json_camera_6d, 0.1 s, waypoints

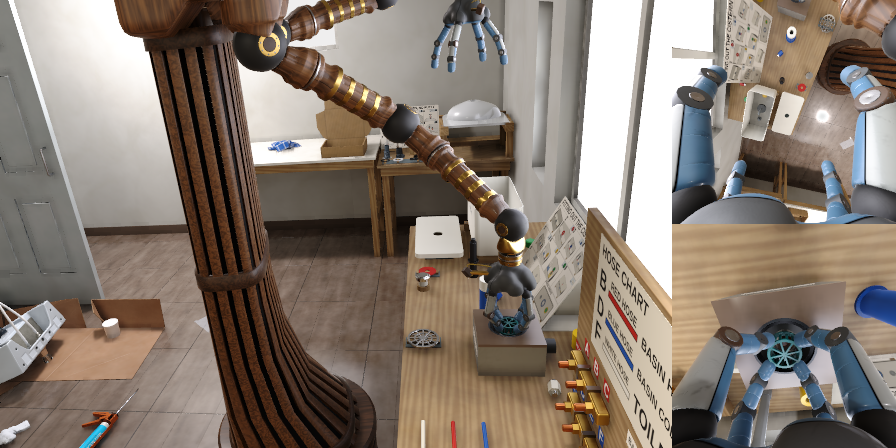R 467 263 1435, 10 92 38, 87 -26 41, 46, tips 0 -32 179, 33 0 179, 0 34 179, -32 0 179. L 396 -489 1591, 13 92 36, -60 36 -71, 195, tips 0 110 179, 110 0 179, 0 -110 179, -110 0 179. Base. Camera 952, -10 -92 -38
{"right": {"position": [0.467, 0.263, 1.435], "rotation": [-0.475, -0.291, 0.830, 0.875, -0.260, 0.409], "gripper": 0.046, "thumb": [0.000, -0.032, 0.179], "index": [0.033, 0.000, 0.179], "middle": [0.000, 0.034, 0.179], "ring": [-0.032, 0.000, 0.179]}, "left": {"position": [0.396, -0.489, 1.591], "rotation": [0.789, 0.128, -0.601, -0.602, 0.360, -0.713], "gripper": 0.195, "thumb": [0.000, 0.110, 0.179], "index": [0.110, 0.000, 0.179], "middle": [0.000, -0.110, 0.179], "ring": [-0.110, 0.000, 0.179]}, "base": [0.000, 0.000, 0.000]}

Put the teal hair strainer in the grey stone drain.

{"right": {"position": [0.466, 0.265, 1.437], "rotation": [-0.474, -0.285, 0.833, 0.874, -0.265, 0.406], "gripper": 0.032, "thumb": [0.000, -0.023, 0.175], "index": [0.022, 0.000, 0.174], "middle": [0.000, 0.020, 0.174], "ring": [-0.020, 0.000, 0.174]}, "left": {"position": [0.396, -0.488, 1.591], "rotation": [0.789, 0.128, -0.601, -0.602, 0.360, -0.713], "gripper": 0.195, "thumb": [0.000, 0.110, 0.179], "index": [0.110, 0.000, 0.179], "middle": [0.000, -0.110, 0.179], "ring": [-0.110, 0.000, 0.179]}, "base": [0.001, 0.000, 0.000]}
